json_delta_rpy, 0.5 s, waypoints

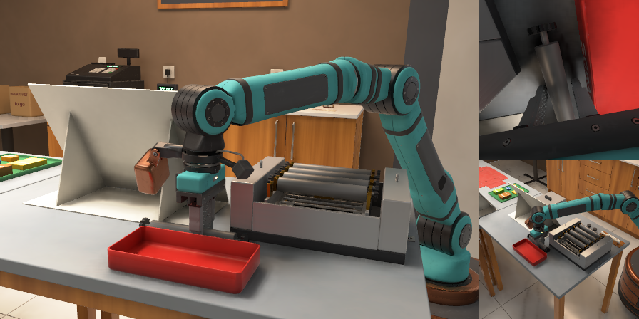R 998 -51 -2, 0 0 -100, 87 49 0, 37. Camera 1440 533 296, -65 -73 -21, -75 67 3

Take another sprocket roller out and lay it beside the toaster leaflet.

{"arm": {"position": {"x": -21.6, "y": 12.6, "z": 165.8}}}
